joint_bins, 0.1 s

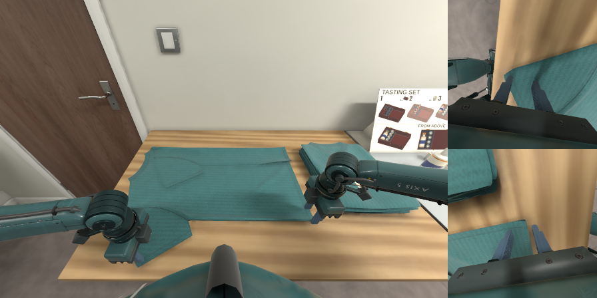R joints 82 65 -104 117 -103 74 -35, 375 -280 38, -1 -1 -100, -100 0 1, 40. L joints 64 66 -94 136 62 -80 164, 279 229 24, 0 1 -100, 100 1 0, 40. Torso joints 389. Base. Head 0 40. Camera 114 0 526, 77 0 -64, 0 -100 0

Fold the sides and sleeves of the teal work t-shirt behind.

126 127 127 127 127 126 128 93 127 128 127 127 126 129 128 93 128 128 128 128 128 128
